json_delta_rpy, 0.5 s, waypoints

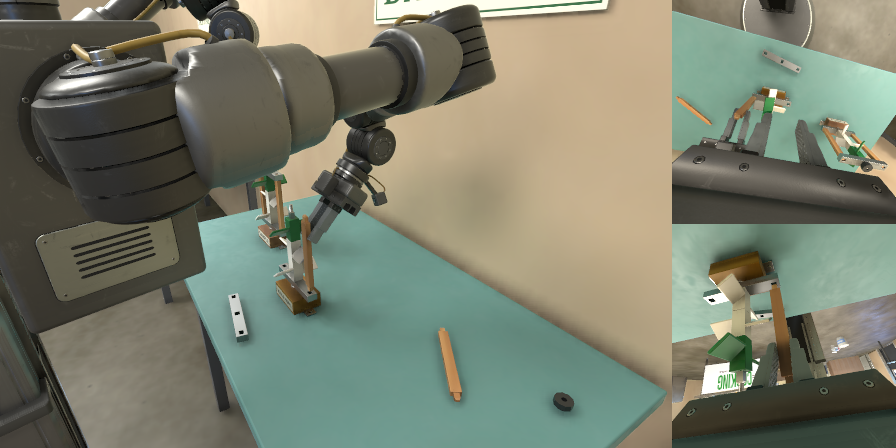R 388 -31 189, -66 10 -75, -15 -99 0, 18. L 330 74 332, 0 0 -100, 15 99 0, 34. Base. Camera -1 -584 531, 57 70 -43, 77 -64 -2

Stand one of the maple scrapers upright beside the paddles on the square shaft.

{"right": {"position": {"x": -0.7, "y": 0.7, "z": -14.2}, "grip": 0.12}}
